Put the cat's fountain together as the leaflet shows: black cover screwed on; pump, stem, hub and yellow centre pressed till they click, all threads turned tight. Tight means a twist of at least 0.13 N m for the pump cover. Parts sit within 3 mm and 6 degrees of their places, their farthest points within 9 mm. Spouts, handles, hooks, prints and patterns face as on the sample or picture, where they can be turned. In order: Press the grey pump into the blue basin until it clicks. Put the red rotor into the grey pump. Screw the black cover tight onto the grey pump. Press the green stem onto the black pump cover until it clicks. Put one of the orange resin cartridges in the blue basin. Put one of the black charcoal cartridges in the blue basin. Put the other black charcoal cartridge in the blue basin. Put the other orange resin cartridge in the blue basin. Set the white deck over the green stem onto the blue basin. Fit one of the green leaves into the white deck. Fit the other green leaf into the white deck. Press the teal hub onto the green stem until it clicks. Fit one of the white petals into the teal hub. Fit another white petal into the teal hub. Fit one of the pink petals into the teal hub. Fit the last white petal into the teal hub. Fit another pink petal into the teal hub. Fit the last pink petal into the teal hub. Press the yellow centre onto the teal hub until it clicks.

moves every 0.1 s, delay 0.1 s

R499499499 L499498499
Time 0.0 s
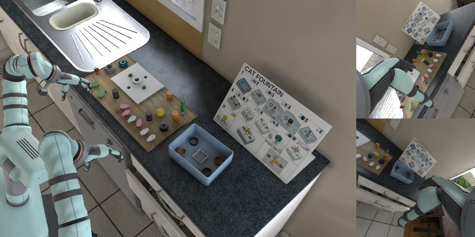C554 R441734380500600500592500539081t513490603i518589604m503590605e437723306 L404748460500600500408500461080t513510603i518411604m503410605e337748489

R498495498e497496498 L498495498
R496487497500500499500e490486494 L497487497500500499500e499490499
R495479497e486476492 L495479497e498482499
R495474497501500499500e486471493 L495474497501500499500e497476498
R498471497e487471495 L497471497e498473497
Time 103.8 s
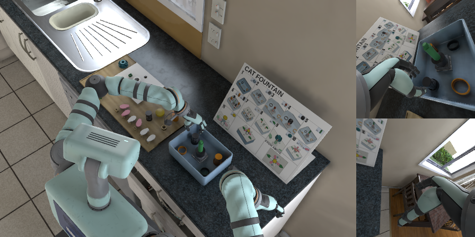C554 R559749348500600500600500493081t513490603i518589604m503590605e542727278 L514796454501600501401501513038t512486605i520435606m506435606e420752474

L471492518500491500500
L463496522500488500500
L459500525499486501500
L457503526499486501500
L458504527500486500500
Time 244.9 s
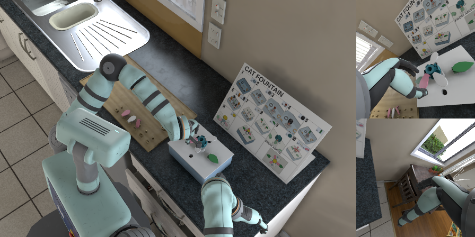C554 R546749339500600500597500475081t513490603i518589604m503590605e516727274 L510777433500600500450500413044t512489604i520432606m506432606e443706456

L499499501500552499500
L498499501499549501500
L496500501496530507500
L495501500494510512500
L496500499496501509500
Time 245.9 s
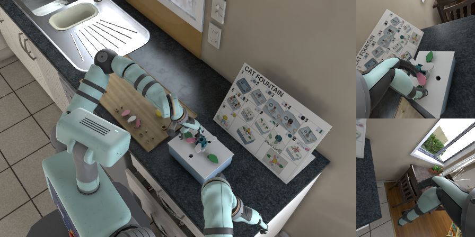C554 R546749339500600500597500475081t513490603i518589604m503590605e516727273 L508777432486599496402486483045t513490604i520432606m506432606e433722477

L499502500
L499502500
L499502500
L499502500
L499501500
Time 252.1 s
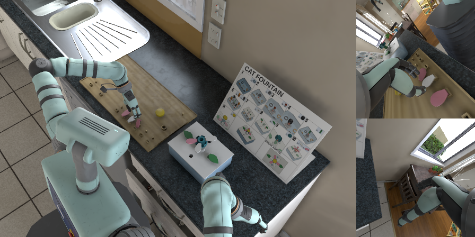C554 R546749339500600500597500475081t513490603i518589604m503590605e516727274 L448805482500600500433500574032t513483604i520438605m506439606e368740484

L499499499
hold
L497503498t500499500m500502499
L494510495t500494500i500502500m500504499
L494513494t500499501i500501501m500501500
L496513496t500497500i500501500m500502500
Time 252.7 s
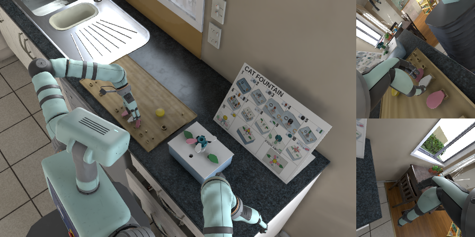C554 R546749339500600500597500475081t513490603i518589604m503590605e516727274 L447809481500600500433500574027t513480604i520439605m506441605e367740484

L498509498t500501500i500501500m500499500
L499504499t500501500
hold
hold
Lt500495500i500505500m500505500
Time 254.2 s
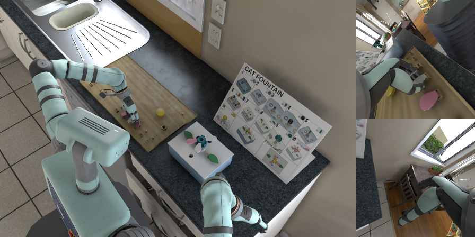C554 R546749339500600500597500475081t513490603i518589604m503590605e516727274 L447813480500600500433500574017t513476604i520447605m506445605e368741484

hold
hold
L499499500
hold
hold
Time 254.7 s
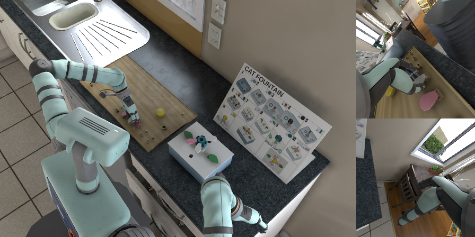C554 R546749339500600500597500475081t513490603i518589604m503590605e516727274 L447813480500600500433500574017t513476604i520447605m505445605e368741484

L500492499
L500484499
L502479498501499500500
L505477496501496500500
L512478491500492500500
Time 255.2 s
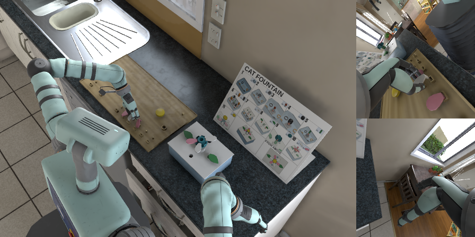C554 R546749339500600500597500475081t513490603i518589604m503590605e516727274 L447806480500600500432500573017t513476604i520447605m505445605e367740483

L519479488500488499500
L524481485500484499500
L527484483500482499500
L529485482501481499500
L529486482501481499500
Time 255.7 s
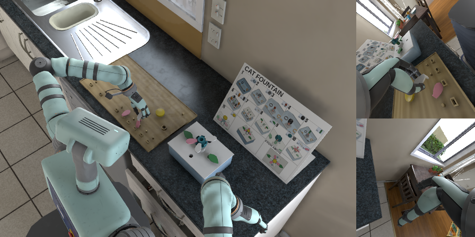C554 R546749339500600500597500475081t513490603i518589604m503590605e516727274 L460796473500600501415500552017t513476604i520447605m505445605e369739484

L528486482500481499500e522497508
L528485482500481499500e524497509
L528485482501481499500e530498509
L528486482501481499500e534498509
L528486482501481499500
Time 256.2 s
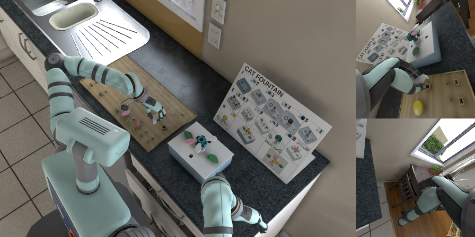C554 R546749339500600500597500475081t513490603i518589604m503590605e516727274 L476789463500600503402500519017t513476604i520447605m505445605e382739489

L528485482501480499500
L529485482500480499500
L529486482500481499500
L528486482501481499500
L527486482501481499500
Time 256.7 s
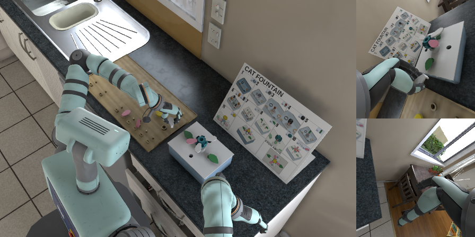C554 R546749339500600500597500475081t513490603i518589604m503590605e516727273 L493782454499600505402500482017t513476604i520447605m505445605e406735491

L528485483501481499500
L528486483501481500500t500482494i499507498m500509497
L526488483501482500500
L524490484501483499500
L519496488501487499500
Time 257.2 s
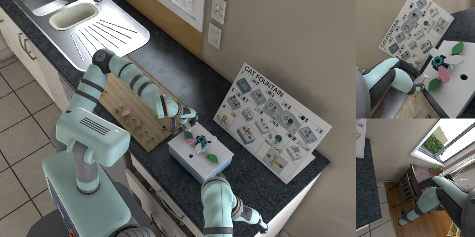C554 R546749339500600500597500475081t513490603i518589604m503590605e516727273 L509775445497600507414501449017t512476604i520447605m505445605e431725480

L513502492500491499500
L506508496500494500500
L502510498
L500507500500499499500
hold
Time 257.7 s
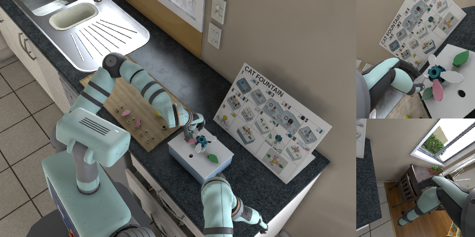C554 R546749339500600500597500475081t513490603i518589604m503590605e516727273 L515779441496600507422501438017t512476604i520447605m505445605e441722473

hold
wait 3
L498498501
Lt502483495m500510496
hold
L498499500
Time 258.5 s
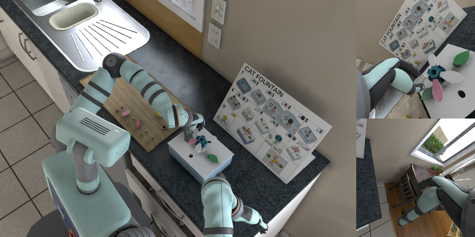C554 R546749339500600500597500475081t513490603i518589604m503590605e516727273 L515779442497600507422502438017t512476604i520447605m505445605e441723473

hold
hold
L499500500502499501500
L499502500504498503500
L499504499
L499505499
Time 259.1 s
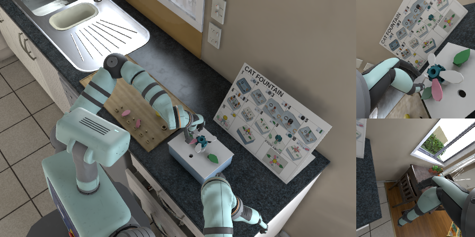C554 R546749339500600500597500475081t513490603i518589604m503590605e516727273 L514780442495599510423502437017t513476604i520447605m506445605e443722471

L498505500
L498503501
L498501501
Lt503483494i498508497m499510495
hold
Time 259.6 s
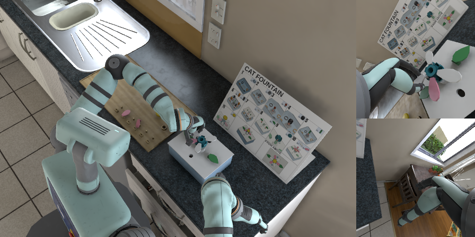C554 R546749339500600500597500475081t513490603i518589604m503590605e516727273 L514782442494599510423502436017t513476604i520447605m506445605e444723471

hold
L499499499502500501500
L499498499504500503500
L499498499505500504500
L499499499504500504500t500486496i499506499m499507498
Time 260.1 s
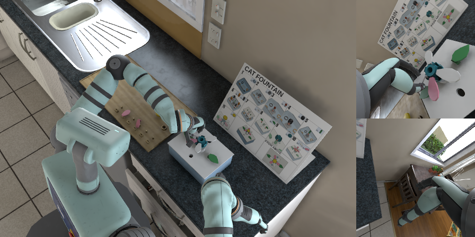C554 R546749339500600500597500475081t513490603i518589604m503590605e516727273 L514782441492599513423502436017t514476604i519447605m506446604e445722470

L499498499502500502500t500495499i500502499m500502499
L499498500501500500500t500501500i500499500m500499500
Lt500501500
Lt500502500i500498500m500499500
L498499500t500502500i500498500m500498500
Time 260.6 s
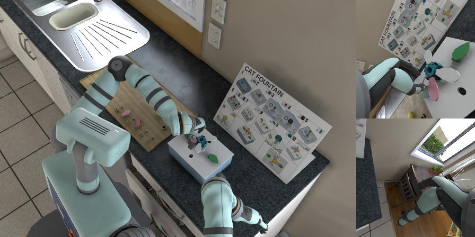C554 R546749339500600500597500475081t513490603i518589604m503590605e516727273 L515782441488598517423502437021t514478604i519446605m506444605e447721468

Li500498500m500498500
hold
Lt500501500i500498500m500499500
Li500498500m500499500
Lt499501500i500498500m500499500
L498494501495500497500
L498489502491500494500m500499500
L497487502489500492500i500499500
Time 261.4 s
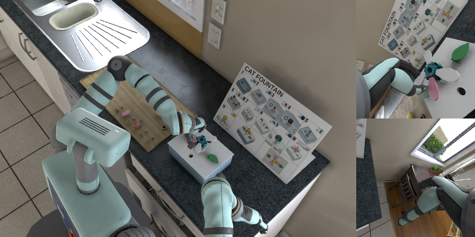C554 R546749339500600500597500475081t513490603i518589604m503590605e516727273 L515781441490599514423501436026t513480604i520441605m506441605e445722469

L497488502489504493500t500503500i500496500m500497500
L498492501493522496500t500509500i500491500m500491500
L498497500497541499500t500509500i500491500
L498499501500549500500
L499499502500551500500
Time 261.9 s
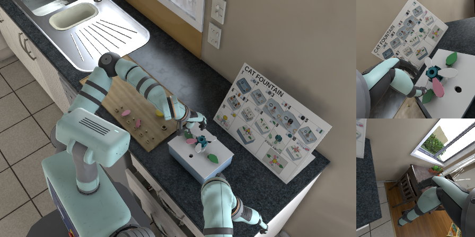C554 R546749339500600500597500475081t513490603i518589604m503590605e516727273 L514777441500600500406500465041t513487604i520434605m506434605e435730481

L499499501500551500500
L499499500500551500500
L499499500499551500500
L499499500500548501500
L497500504504530506500
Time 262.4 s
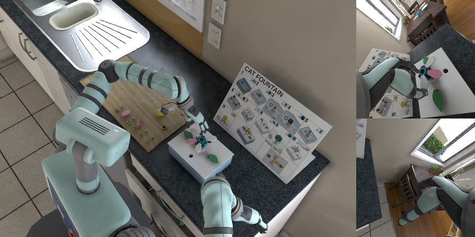C554 R546749339500600500597500475081t513490603i518589604m503590605e516727273 L514777441499600500418499557046t513490604i520431605m506432605e432747487

L494501506508510510500
L494499504507501507500
L497498501
L498499501501500500500
L499499501
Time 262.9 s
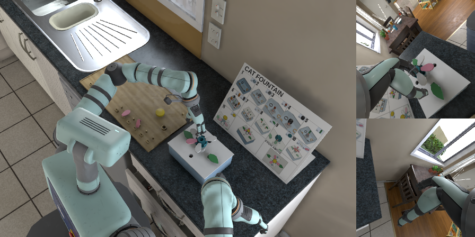C554 R546749339500600500597500475081t513490603i518589604m503590605e516727273 L513777443490599509437486576046t513490604i520431605m506432605e438746484

hold
L499499500
L498500500500499500500
L498501500
L498501500
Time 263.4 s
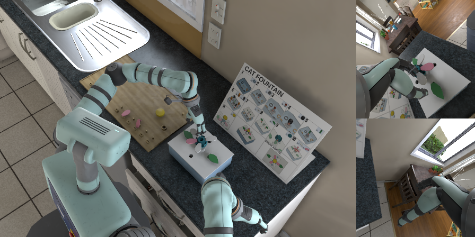C554 R546749339500600500597500475081t513490603i518589604m503590605e516727273 L513778444490599510436486576046t513490604i520431605m506432605e438746484

L499502499
L500502499
L499501500
L499501500
Lm500499501
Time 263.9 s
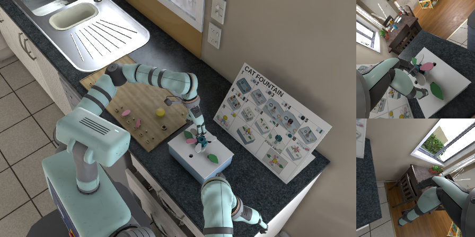C554 R546749339500600500597500475081t513490603i518589604m503590605e516727273 L513779444490599510436486576045t513490604i520431605m506432605e438747484

L499501500i501500501m500498501
L499502500
hold
L499502500
L499502500
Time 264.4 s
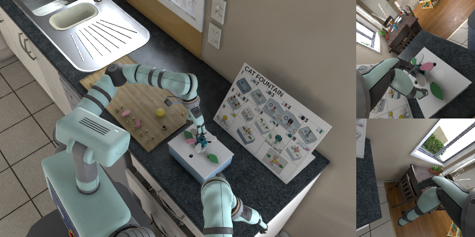C554 R546749339500600500597500475081t513490603i518589604m503590605e516727273 L513780443490599509436486576045t513490604i520432606m506432605e438747484

L498502500i500499500m499498501
L498503500
hold
L499502500
L499502500m500498500
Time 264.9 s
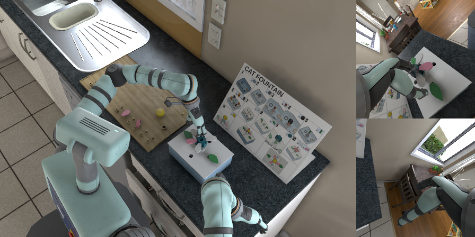C554 R546749339500600500597500475081t513490603i518589604m503590605e516727273 L513781443490599509436486576046t513490604i520432606m505432606e438748484

L499502501
L499503501499500502500
L499503502498500503500m501498500
L498503501502500498500i500499499
L497504499506500494500
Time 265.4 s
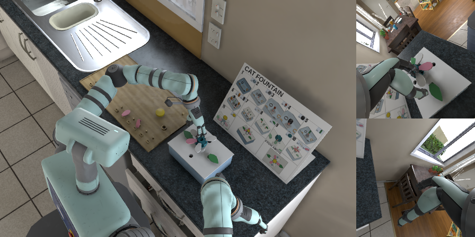C554 R546749339500600500597500475081t513490603i518589604m503590605e516727273 L513781443488599507436487576046t513490604i520432606m505431605e438748484

L498504501501500501500
L500503503495500508500m500497501
L500503502498500505500i499499501
L498502500503500498500m500497502
Lm500497502
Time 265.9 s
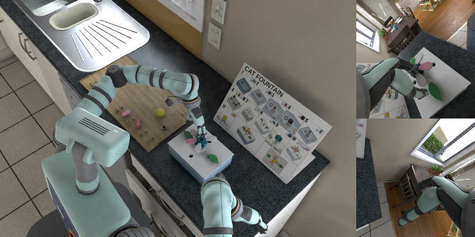C554 R546749339500600500597500475081t513490603i518589604m503590605e516727273 L513781444487599507436487576046t513490604i520432605m506432604e438748484

hold
Li501501500m500497502
hold
L498501500
L498496501
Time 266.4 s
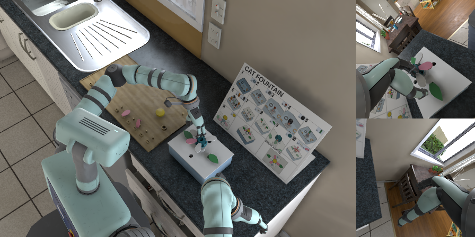C554 R546749339500600500597500475081t513490603i518589604m503590605e516727273 L513781443490599509436487576046t513490604i520431605m505432605e438748485

L498489501t500497500i500503500m500501501
L496484502t500495500i500505500m500506499
L492482504t500495500i500505500
L486486507500500499500t500496500i500505500m500506499
L480491512t500498500i500501500m500502500
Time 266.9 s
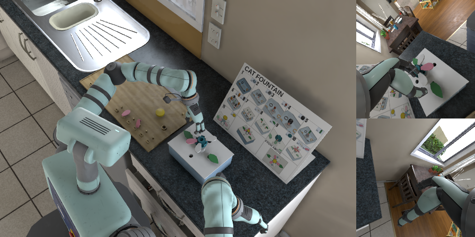C554 R546749339500600500597500475081t513490603i518589604m503590605e516727273 L512776445490599509436486576038t513486604i520436605m505435605e436745485

L471499519499500499500t500492499i499504499m500504499
L464506524498500499500t500499500i500501500m500501500
L460512526498500499500t500494499i500504499m500504499
L458515527498500499500t500502500i500499500m500499500
L459518527499500499500
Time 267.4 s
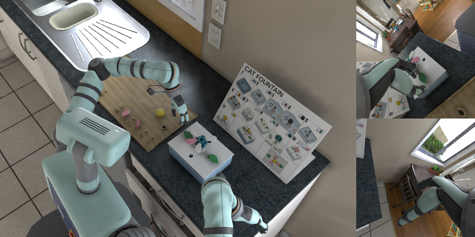C554 R546749339500600500597500475081t513490603i518589604m503590605e516727273 L496777455493599507435490576029t513481604i520440605m505439605e418747492

L460520526499500499500m500498501e452504504
L460520526498500499500
L460520526498500499500
L460520526499500499500
L460520525499500499500
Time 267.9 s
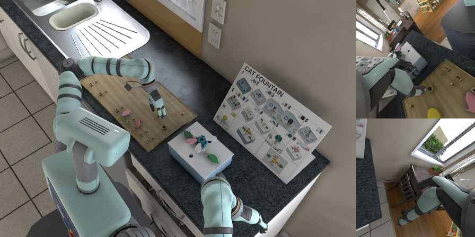C554 R546749339500600500597500475081t513490603i518589604m503590605e516727273 L474788470496600504435494576032t513483604i520439605m505438605e390749493

L460520525499500499500
L460520526499500499500
L461519526498500499500
L462519524
L468516520500500499500
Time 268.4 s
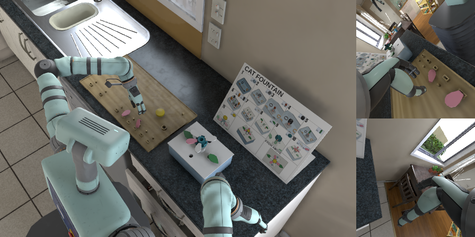C554 R546749339500600500597500475081t513490603i518589604m503590605e516727273 L452800484499600501435499576032t513483604i520439605m505438605e370744486

L476511515500500499500
L487505508
hold
hold
hold
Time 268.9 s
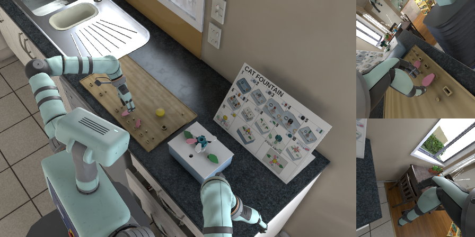C554 R546749339500600500597500475081t513490603i518589604m503590605e516727274 L441806491500600500434500575032t513483604i520439605m505438605e365740482

hold
hold
L500498498
hold
L500499498
hold
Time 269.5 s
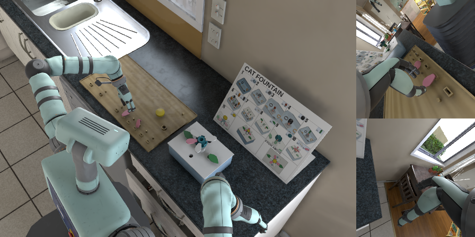C554 R546749339500600500597500475081t513490603i518589604m503590605e516727274 L442806491500600501434500576032t513483604i520439605m505438605e365740482

hold
L496506496
L493513494
L494515495
L497513497
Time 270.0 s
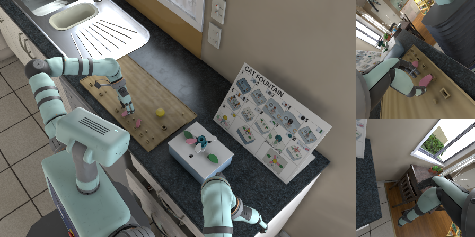C554 R546749339500600500597500475081t513490603i518589604m503590605e516727274 L440809490500600500434500575032t513483604i520439605m505438605e365740482

L499507499
hold
hold
Lt500498501i500501501m500503500
Lt500496501i500504501m500505500
Lt500495500m500505500
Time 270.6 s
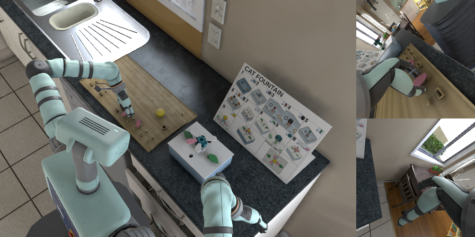C554 R546749339500600500597500475081t513490603i518589604m503590605e516727274 L440813489500600500434500576031t513483604i520438605m505439605e365741483

Lt500494500i500507500m500506500
Lt500495500i500507500m500506500
Lt499500500i500507500m500501500
Lt500498499i500502499m500502499
Lt501490497i499504498m500504498
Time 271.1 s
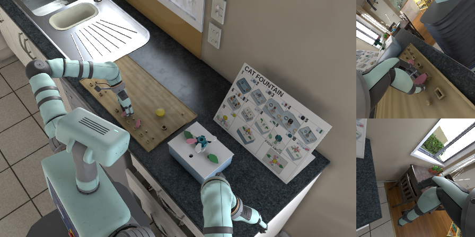C554 R546749339500600500597500475081t513490603i518589604m503590605e516727274 L440813489500600500434500576020t513479605i520446606m505445606e365741483

Lt501482495i499507497m500508497
Lt502479493i499510497m500510496
hold
Li498510497m499510496
Lt501482494
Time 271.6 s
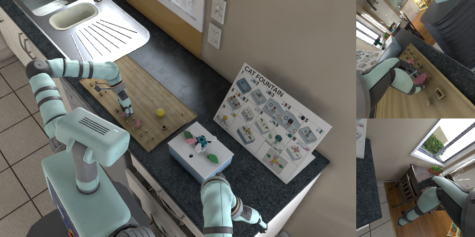C554 R546749339500600500597500475081t513490603i518589604m503590605e516727274 L440813489500600500434500575017t513476604i521447605m506445605e365741483

hold
hold
L499491499
L500483499
L503479497500499500500
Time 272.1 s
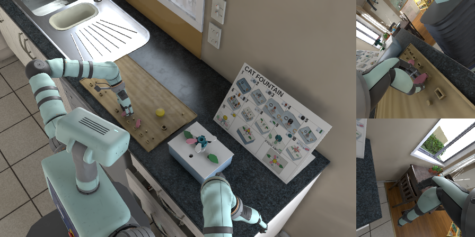C554 R546749339500600500597500475081t513490603i518589604m503590605e516727274 L440811489500600501434500575017t513476604i520447606m505445605e365740482

L507476495
L517474490500497500500
L527474484500495499500
L535475479500493499500
L541477477500492499500
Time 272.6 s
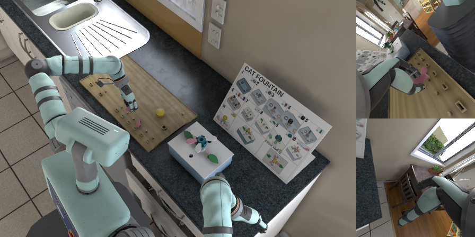C554 R546749339500600500597500475081t513490603i518589604m503590605e516727274 L447799485500600501431500572017t513476604i520447605m505445605e366740483

L544480475501492499500e528516517
L545482474501491499500
L546482473501491498500
L545482474500492498500
L545482474500492499500
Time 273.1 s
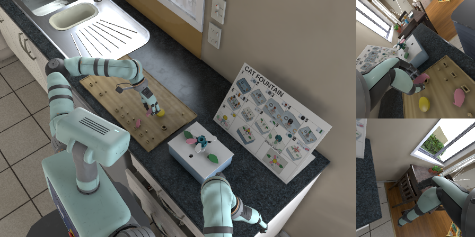C554 R546749339500600500597500475081t513490603i518589604m503590605e516727274 L472788472501600503420499560017t513476604i520447605m505445605e382748491

L545482474501491499500
L545482474501491498500
L545483474501492498500
L545483474501491499500
L544484475501491499500
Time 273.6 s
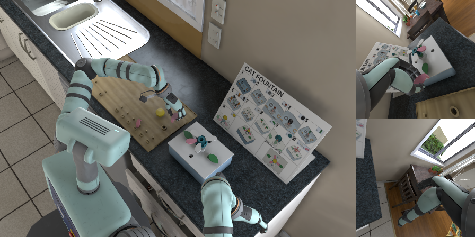C554 R546749339500600500597500475081t513490603i518589604m503590605e516727274 L498779458502600504412500547017t513476604i520447605m505445605e410749494

L543487476502492499500
L540492477502492499500
L531499482501494499500
L521506489501496499500
L511511495500497499500
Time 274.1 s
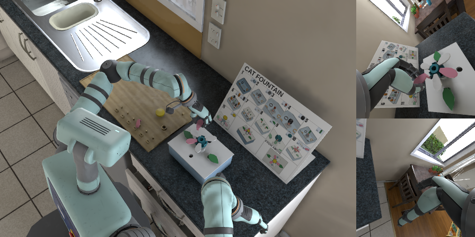C554 R546749339500600500597500475081t513490603i518589604m503590605e516727274 L520774445501600506406499534017t513476604i520447605m505445605e435744486

L504512498
L500508499500500499500
hold
hold
hold
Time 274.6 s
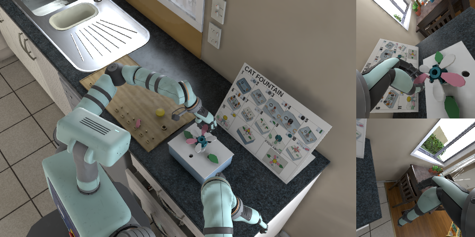C554 R546749339500600500597500475081t513490603i518589604m503590605e516727273 L524779444502600507405500531017t513476604i520447605m505445605e438747484

hold
hold
L498499502
hold
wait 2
L498500500
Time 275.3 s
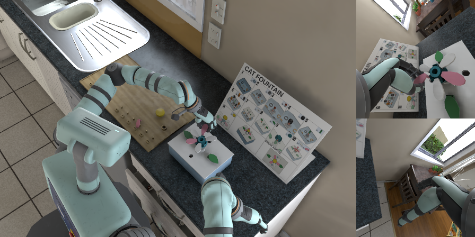C554 R546749339500600500597500475081t513490603i518589604m503590605e516727273 L524779444502600507405500531017t513476604i520447605m505445605e438747485

L498503499501501499500
L498505499
L498505500
L499504500
L499503500
